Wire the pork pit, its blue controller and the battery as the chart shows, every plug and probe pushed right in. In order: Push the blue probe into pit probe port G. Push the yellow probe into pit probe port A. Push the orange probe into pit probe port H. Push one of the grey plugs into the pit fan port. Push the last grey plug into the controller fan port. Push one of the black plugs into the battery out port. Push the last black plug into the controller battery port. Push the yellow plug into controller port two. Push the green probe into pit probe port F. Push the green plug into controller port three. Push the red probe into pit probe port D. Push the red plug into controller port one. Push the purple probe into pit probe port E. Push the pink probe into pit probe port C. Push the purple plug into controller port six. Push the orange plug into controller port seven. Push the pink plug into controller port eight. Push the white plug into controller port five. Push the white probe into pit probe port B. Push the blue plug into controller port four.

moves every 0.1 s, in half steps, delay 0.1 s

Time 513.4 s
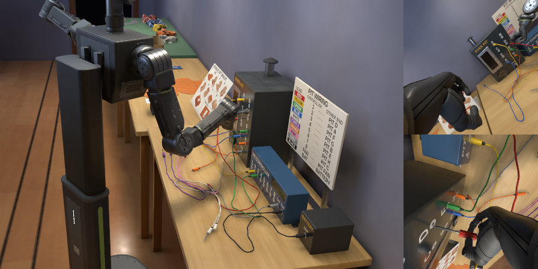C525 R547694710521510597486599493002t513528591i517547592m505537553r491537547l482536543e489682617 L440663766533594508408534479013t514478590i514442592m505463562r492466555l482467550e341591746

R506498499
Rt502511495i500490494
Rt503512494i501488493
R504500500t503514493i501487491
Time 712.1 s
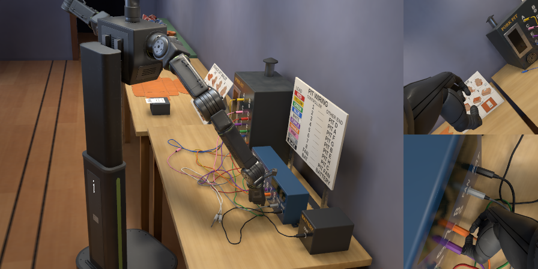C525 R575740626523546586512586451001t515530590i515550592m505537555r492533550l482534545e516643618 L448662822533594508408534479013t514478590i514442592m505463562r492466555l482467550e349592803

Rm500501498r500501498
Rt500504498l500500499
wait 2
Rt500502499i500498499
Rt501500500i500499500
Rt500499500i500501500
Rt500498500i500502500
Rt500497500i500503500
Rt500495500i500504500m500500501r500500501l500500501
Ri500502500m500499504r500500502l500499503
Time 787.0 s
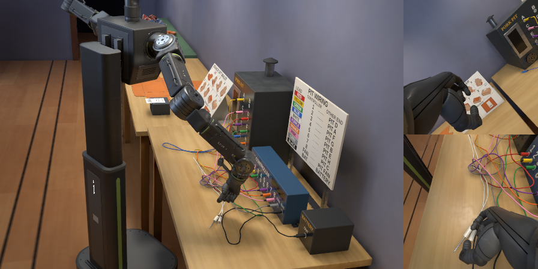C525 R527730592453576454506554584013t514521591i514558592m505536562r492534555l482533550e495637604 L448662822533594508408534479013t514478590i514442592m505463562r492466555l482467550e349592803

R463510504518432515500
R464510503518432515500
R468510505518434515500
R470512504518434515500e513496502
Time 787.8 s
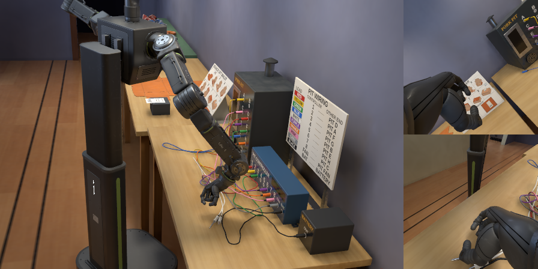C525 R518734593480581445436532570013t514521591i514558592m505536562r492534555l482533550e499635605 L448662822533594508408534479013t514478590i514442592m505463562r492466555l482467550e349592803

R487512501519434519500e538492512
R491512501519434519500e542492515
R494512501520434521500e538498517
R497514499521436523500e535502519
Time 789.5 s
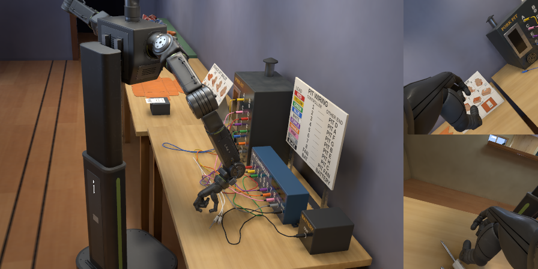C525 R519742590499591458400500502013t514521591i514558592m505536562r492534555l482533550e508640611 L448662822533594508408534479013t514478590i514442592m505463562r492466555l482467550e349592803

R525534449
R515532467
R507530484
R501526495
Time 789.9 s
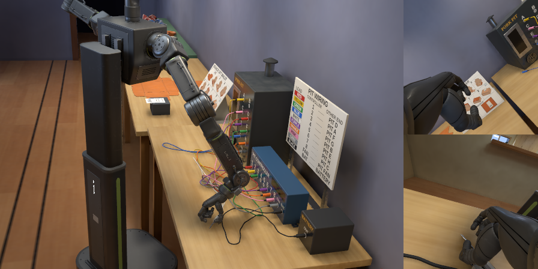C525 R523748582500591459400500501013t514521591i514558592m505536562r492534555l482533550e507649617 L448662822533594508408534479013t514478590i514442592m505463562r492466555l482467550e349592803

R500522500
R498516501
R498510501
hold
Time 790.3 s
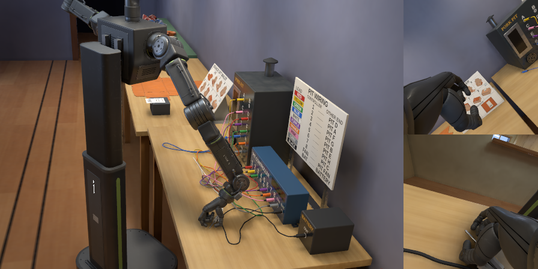C525 R523751582500591458400500500013t514521591i514558592m505536562r492534555l482533550e507653620 L448662822533594508408534479013t514478590i514442592m505463562r492466555l482467550e349592803

hold
hold
Rt500505500i500495500
hold
Ri500495500
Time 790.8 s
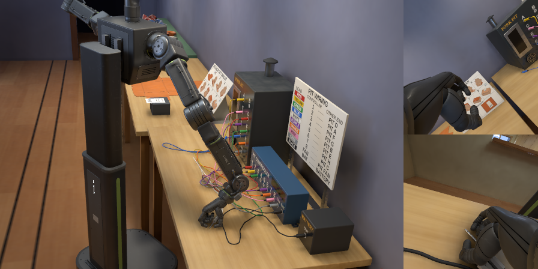C525 R523751582500591458400500500008t515524591i515554592m505536562r492534555l482533550e507653620 L448662822533594508408534479013t514478590i514442592m505463562r492466555l482467550e349592803

Ri501495500
R499500498i501495500
Rt499502500i500495500
R499500498t499503500i500495500
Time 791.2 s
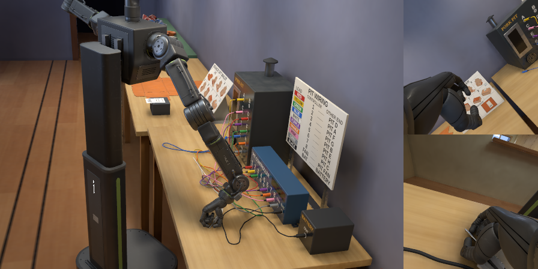C525 R523751582500591458400500500003t515527591i515548592m505536562r492534555l482533550e507653620 L448662822533594508408534479013t514478590i514442592m505463562r492466555l482467550e349592803

Rt500503500i501495500
Rt500504500i501495500
Rt500501500
Rt500501499i500498498m500500499l500500499
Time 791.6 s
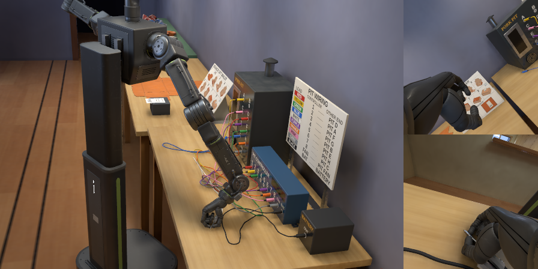C525 R523751582500591458400500500000t515529591i516544592m505536562r492534555l482533550e507653620 L448662822533594508408534479013t514478590i514442592m505463562r492466555l482467550e349592803

Rt500504497i500496496m500500497r500500498l501500498
Rt500504498i500497497
Rt500503499i500498499m500500497r500500498l501500498
Ri500499500m500500497r500500498l500500498
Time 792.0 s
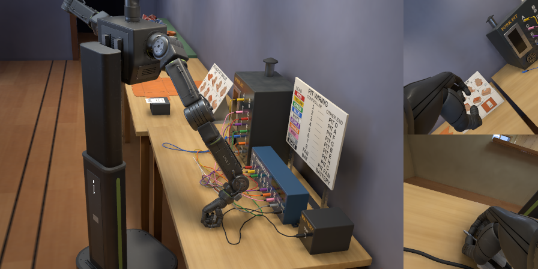C525 R523751582500591458400500500000t515529590i516543591m506536559r492534553l483533548e507654620 L448662822533594508408534479013t514478590i514442592m505463562r492466555l482467550e349592803

Rr500500498
Ri500498499l500501499
hold
hold
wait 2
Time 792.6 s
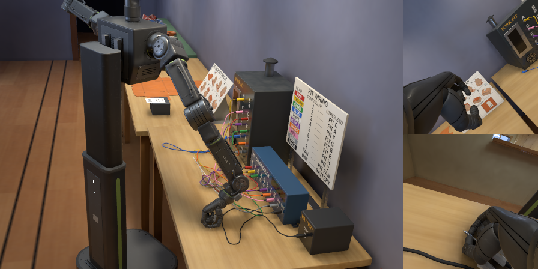C525 R523751582500591458400500500000t515530590i516544591m506536557r492534551l482534547e507654620 L448662822533594508408534479013t514478590i514442592m505463562r492466555l482467550e349592803

hold
R493498500t500503499i500497499r500501499l500500499
R487498498m500501499
R476498498i501496498r500501498l500500499
R466498497t501504499m500500498l500501499
R454498498
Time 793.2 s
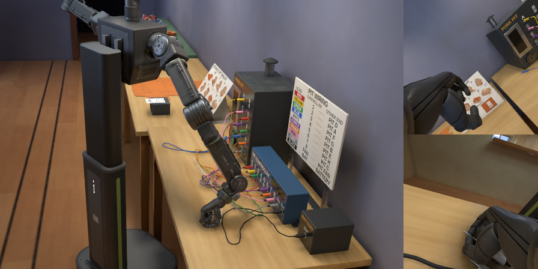C525 R520751582500591458400501500000t515530590i516543592m506537556r492535550l482534545e506652617 L448662822533594508408534479013t514478590i514442592m505463562r492466555l482467550e349592803

R450498498m500500499
R447498497
R449500496
R456500496
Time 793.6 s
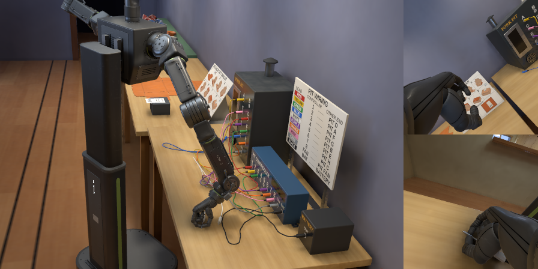C525 R512751581501591458400501500000t515530590i516543592m506537555r492535549l482535545e502648613 L448662822533594508408534479013t514478590i514442592m505463562r492466555l482467550e349592803

R466500497
R478500499
hold
hold
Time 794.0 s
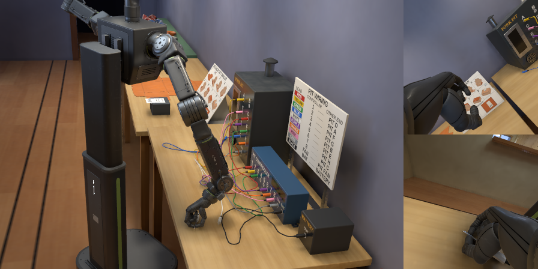C525 R507751581501591458400501500000t515530590i516543592m506537555r492535549l482535545e501647611 L448662822533594508408534479013t514478590i514442592m505463562r492466555l482467550e349592803

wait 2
Rt500502499i500498499
Rt499500500i500499500
Rt500499500i500501500
Rt500498500i500502500
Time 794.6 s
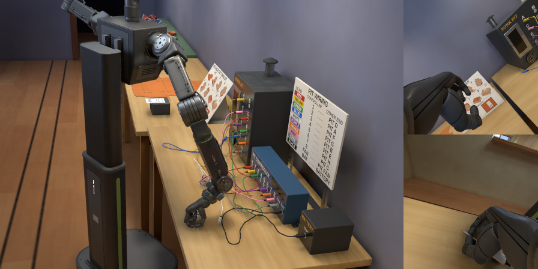C525 R507751581500591458400500500000t515529591i516544592m506537555r492535549l482535545e501647611 L448662822533594508408534479013t514478590i514442592m505463562r492466555l482467550e349592803

hold
hold
Rt500496500i499505500m500500501r500500501
Rt500497500i499507500m500499504l500499502
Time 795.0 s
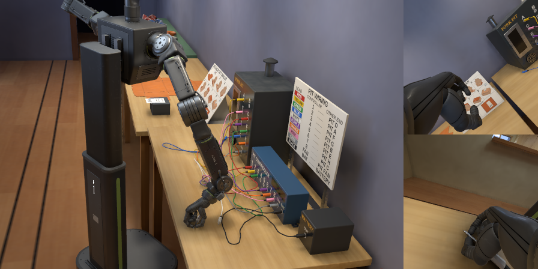C525 R507751581500591458400500500002t515527590i516547592m506537555r492535549l482535545e501647611 L448662822533594508408534479013t514478590i514442592m505463562r492466555l482467550e349592803

Rt500499500m500500505r500500503l500499503
Rt500501500m500500505
R500498500t499497500i499505500
Rm500500502r500500502l500500501
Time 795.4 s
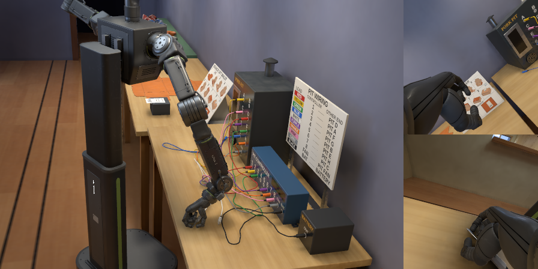C525 R507751581500591458400500500007t514525590i515553592m506537561r492535552l482534548e501647611 L448662822533594508408534479013t514478590i514442592m505463562r492466555l482467550e349592803

R500488500t499496500i499504500l500500501
R501474502t500498500l500500501
R511466507498500501500r500499501
R529464520497502499500r500499502l501499501
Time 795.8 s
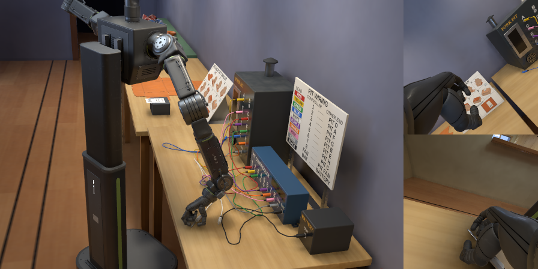C525 R508748581500591458400501500013t514522590i514557592m506537562r492535554l482534549e502643610 L448662822533594508408534479013t514478590i514442592m505463562r492466555l482467550e349592803

R545472536496504500500l501499501
R558476545494504501500
R568482550494504501500
R572484552494504501500e543506528
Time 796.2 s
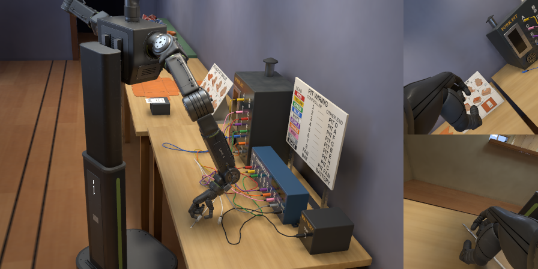C525 R516744588499589455400500502013t514522590i514557592m506537562r492534556l482533550e507641611 L448662822533594508408534479013t514478590i514442592m505463562r492466555l482467550e349592803

R571486555493506500500e550504533
R572484552493506500500e555504537
R564486548493506500500e547504535
R554488539e538504531
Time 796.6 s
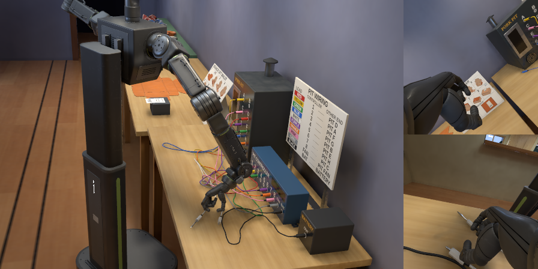C525 R528741596498587452400500505013t514522590i514557592m506537562r492534556l482533550e515642617 L448662822533594508408534479013t514478590i514442592m505463562r492466555l482467550e349592803

R538492528497504499500e526504524
R521494515
hold
hold
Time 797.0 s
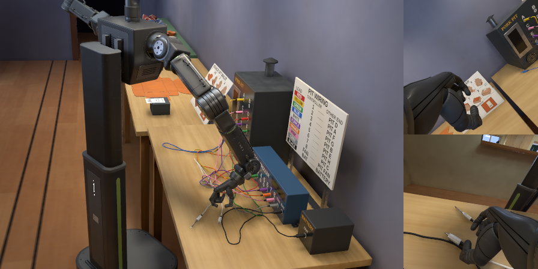C525 R533740600497587451400500507013t514522590i514557592m506537562r492534556l482533550e518642620 L448662822533594508408534479013t514478590i514442592m505463562r492466555l482467550e349592803

hold
R494508487
R493520476498498501500e500518512
R490532464e499530522
R492538463e499540529
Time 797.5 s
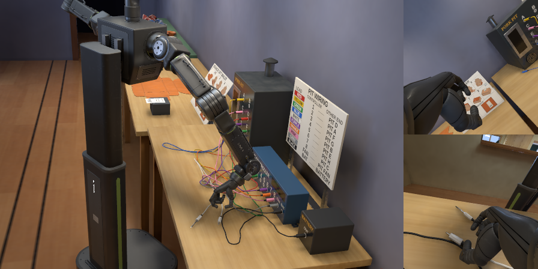C525 R532742598497587450400500506013t514522590i514557592m506537562r492534556l482533550e518645621 L448662822533594508408534479013t514478590i514442592m505463562r492466555l482467550e349592803

R494536471e496540528
R495530484
R497526495
R499522498
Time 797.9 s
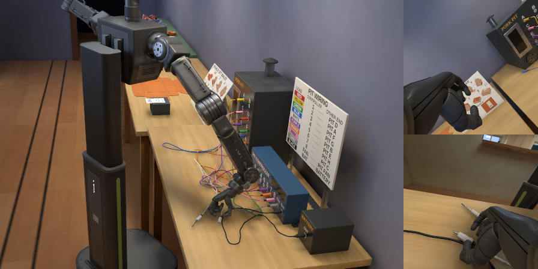C525 R531748593497587450400500506013t514522590i514557592m506537562r492534556l482533550e517651625 L448662822533594508408534479013t514478590i514442592m505463562r492466555l482467550e349592803

R500518500
R500514500
R499508498
hold
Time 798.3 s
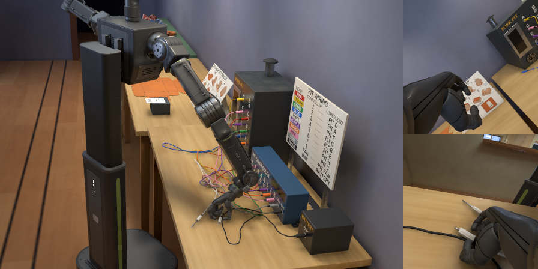C525 R531751593497586450400500506013t514522590i514557592m506537562r492534556l482533550e517655628 L448662822533594508408534479013t514478590i514442592m505463562r492466555l482467550e349592803

R498502501
Ri500501500
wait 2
Rt500505500i500495500
R499500498
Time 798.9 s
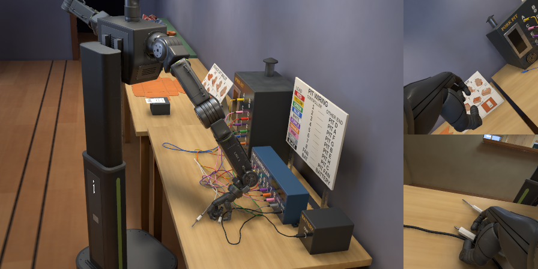C525 R531751593497586450400500506013t515522590i514557591m506537562r492534556l482533550e517655629 L448662822533594508408534479013t514478590i514442592m505463562r492466555l482467550e349592803

hold
Ri501495500
hold
Rt500502500i501495500
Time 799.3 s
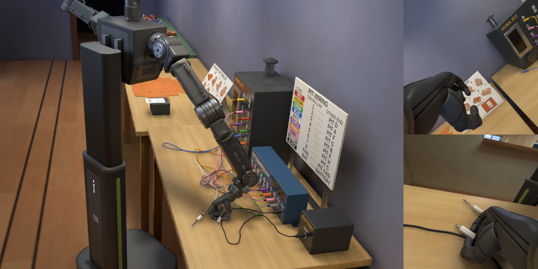C525 R531751593497586450400500506005t515526590i515551592m506537562r492534556l482533550e517655629 L448662822533594508408534479013t514478590i514442592m505463562r492466555l482467550e349592803

Rt500503500i500501500
Rt500500499i500499499
Rt500503498i500495498m500500499r500500499l500500499
Rt500504498i501493497m500500497r500500497l500500498
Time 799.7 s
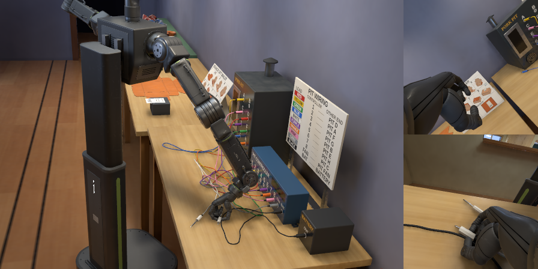C525 R531751593497586450400500506005t515526590i515550592m506537562r492534556l482533550e517655629 L448662822533594508408534479013t514478590i514442592m505463562r492466555l482467550e349592803

Rt500503499i501496499
Rt500502499m500500497r500500498l500500498
Rr500500498
Rt500503499m500500498l500501498
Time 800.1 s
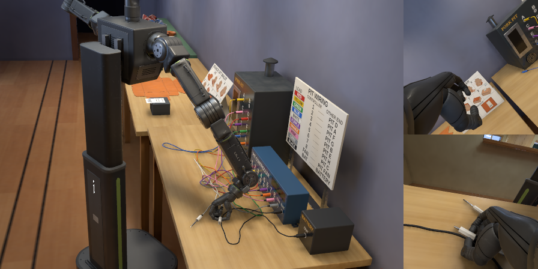C525 R531751593497586450400500506004t515526590i516548591m506537558r492534553l482533547e517655629 L448662822533594508408534479013t514478590i514442592m505463562r492466555l482467550e349592803

hold
hold
hold
hold
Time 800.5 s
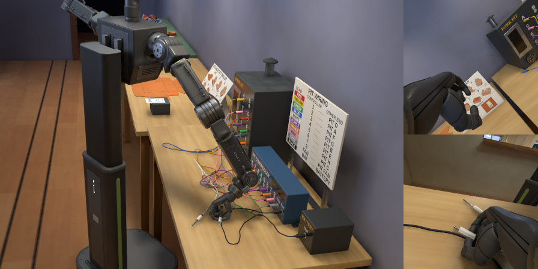C525 R531751593497586450400500506004t515526590i516548592m506537557r492534551l482534546e517655629 L448662822533594508408534479013t514478590i514442592m505463562r492466555l482467550e349592803

hold
hold
hold
hold
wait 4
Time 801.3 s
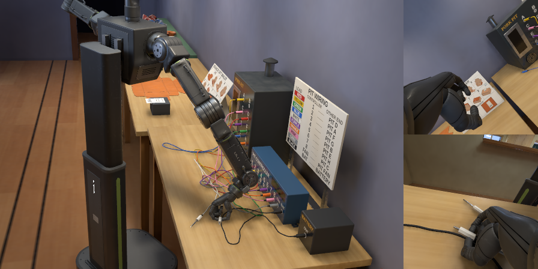C525 R531751593497586450400500506004t515526590i516548592m506537557r492534551l482534546e517655629 L448662822533594508408534479013t514478590i514442592m505463562r492466555l482467550e349592803

hold
hold
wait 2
R498494501t500504499i500496499
R498488501t501507498i501494497r499501499
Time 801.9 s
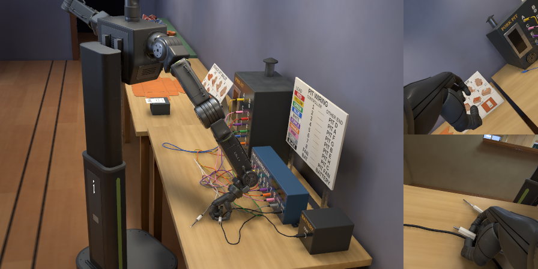C525 R531751593497586450400500506004t514526590i516548592m506537557r492534551l482534546e517655628 L448662822533594508408534479013t514478590i514442592m505463562r492466555l482467550e349592803

R500480500t501509497i501492496m500500498r500500498l500501498
R499478498r500500498
R499476498m500500498r500500498
R497480499m500501498r500501498l500500499
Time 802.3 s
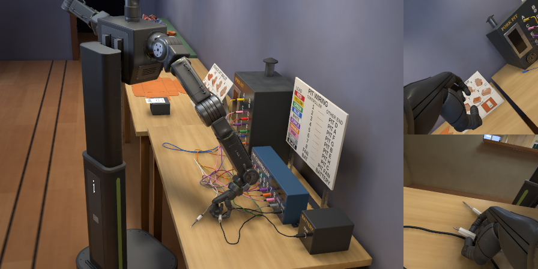C525 R531748593497586450400500506002t514527590i515548592m506537555r492535549l482535544e517650625 L448662822533594508408534479013t514478590i514442592m505463562r492466555l482467550e349592803

R497486499
hold
hold
Rm500500499r499501499l500501499
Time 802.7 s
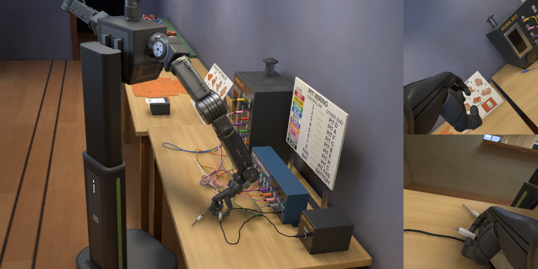C525 R531746593497586450400500506003t514527590i515548592m506538553r491536547l481535543e518648623 L448662822533594508408534479013t514478590i514442592m505463562r492466555l482467550e349592803

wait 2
R499496498504494500500
R498494497509484499500
R497488495517470497500
R499484494522456494500
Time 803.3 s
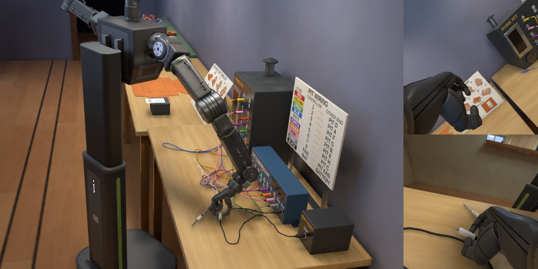C525 R531746593501588453400501498003t514527590i515548592m506538553r491536547l481536543e518645621 L448662822533594508408534479013t514478590i514442592m505463562r492466555l482467550e349592803

R500476496526446493500t501510495i502491495
R502470499529440494500t501511494i502489494
R505462501529436494500t502513494i503488493
R511456503528434492500t503514493i502486491
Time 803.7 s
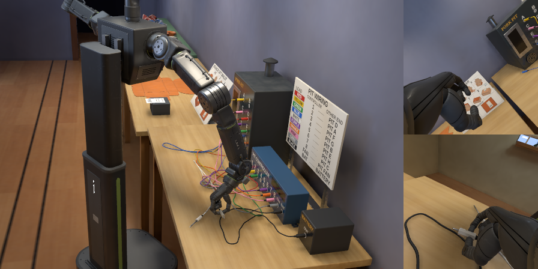C525 R533742593518594470406507467002t514528590i517547591m506538553r491536547l481536543e520631616 L448662822533594508408534479013t514478590i514442592m505463562r492466555l482467550e349592803

R516450504530434491500t503515492i502485490
R520444506532436490500t503516491
R527438509530438489500
R531432512531438486500
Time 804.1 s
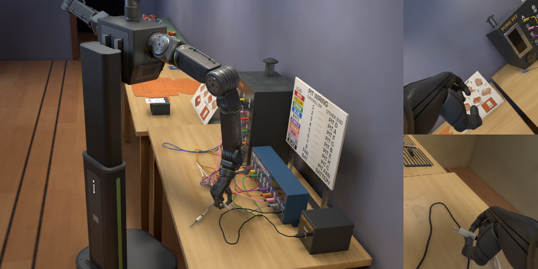C525 R537733595530595495425520437002t514528590i516547591m506538553r491536547l481536543e527615617 L448662822533594508408534479013t514478590i514442592m505463562r492466555l482467550e349592803

R534430514531442486500
R535428516533446485500
R536428520531452486500
R535430523530456484500
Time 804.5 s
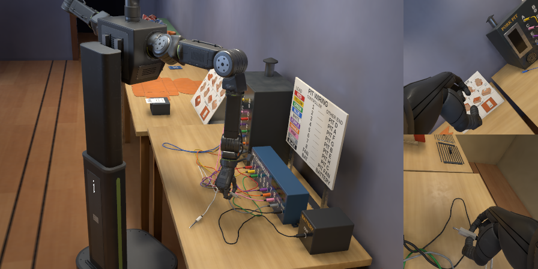C525 R543722598536591522451538422002t514528590i516547591m506538552r491536547l481536543e532601622 L448662822533594508408534479013t514478590i514442592m505463562r492466555l482467550e349592803

R537432529528456481500
R542438538528456476500
R546450556521456469500
R549468573513454464500
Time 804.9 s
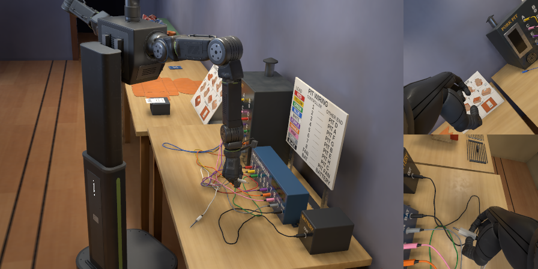C525 R550711605538581544476554420002t514528590i516547591m506538552r491536547l481536543e522591615 L448662822533594508408534479013t514478590i514442592m505463562r492466555l482467550e349592803

R550500589497458460500
R549528599479462461500
R545554601461468463500
R540572597448474468500
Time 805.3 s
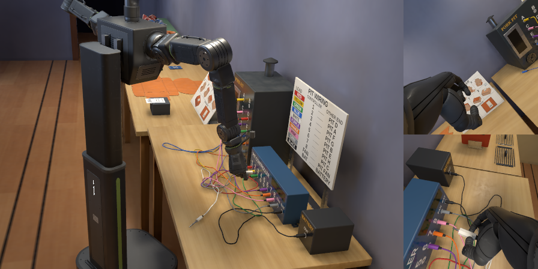C525 R558713620543577547507550414002t514528590i516547591m506538552r491536547l481536543e519598611 L448662822533594508408534479013t514478590i514442592m505463562r492466555l482467550e349592803

R534590591439480476500
R527600587436486483500
R522606583438490491500e563656593
R518604576445494494500
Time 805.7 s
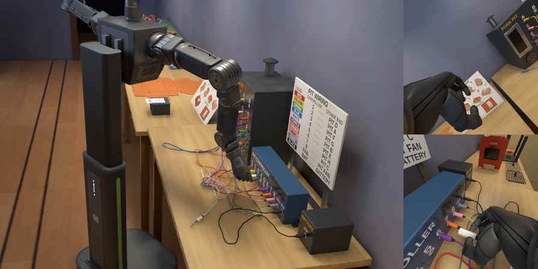C525 R564729633548584526521517404002t514528590i516547591m506538552r491536547l481536543e530620621 L448662822533594508408534479013t514478590i514442592m505463562r492466555l482467550e349592803

R514586562457496498500
R509564546469498500500
R504536526
R499518510
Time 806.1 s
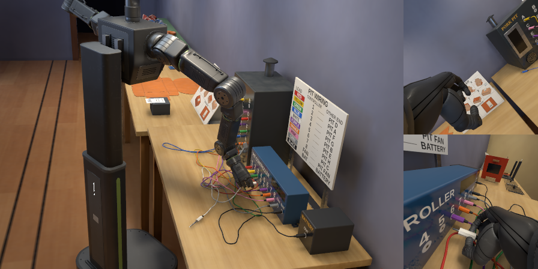C525 R566741642549587510523498403002t514528590i516547591m506538552r491536547l481536543e534636634 L448663822533594508408534479013t514478590i514442592m505463562r492466555l482467550e349592803

Rt504514493i503486491
Rt503509497i501491495
Rt503507498i501493496
hold
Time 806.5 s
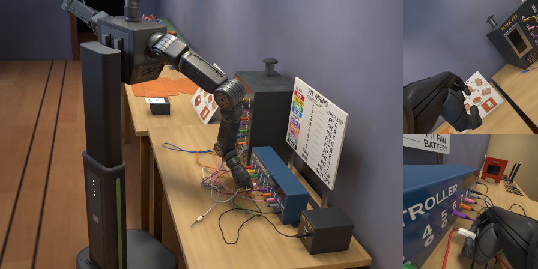C525 R566742642549587509523497403003t515527590i515547592m506538552r491536547l481536543e534637634 L448662822533594508408534479013t514478590i514442592m505463562r492466555l482467550e349592803

hold
R498498501499500498500t501508496
R500498500497500499500
R502500499495500503500
